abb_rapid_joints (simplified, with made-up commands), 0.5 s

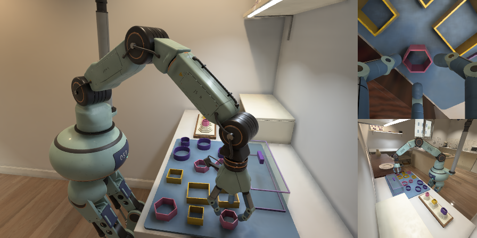R joints 27 51 72 3 52 -51, 538 -288 64, -1 0 -100, 93 37 -1, 54, tips 0 -35 147, 30 18 146, -30 17 146. Torso joints 300. Base. Camera 476 -740 525, -16 91 -38, 99 17 -2
MoveAbsJ [27.4,51.3,72.0,3.5,51.8,-51.1], v10, fine, tool0;
g_MoveTo 53.6;
Set_thumb [0.0,-34.6,146.7];
Set_index [29.9,17.7,146.1];
Set_middle [-30.3,17.5,146.3];
Set_torso [300.0];
Set_base [0.0,0.0,0.0];

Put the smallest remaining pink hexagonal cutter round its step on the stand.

MoveAbsJ [27.2,54.4,71.7,3.6,49.0,-51.1], v80, fine, tool0;
g_MoveTo 53.5;
Set_index [30.6,18.3,146.2];
Set_middle [-30.0,17.4,146.3];
Set_base [-0.2,-0.1,0.0];
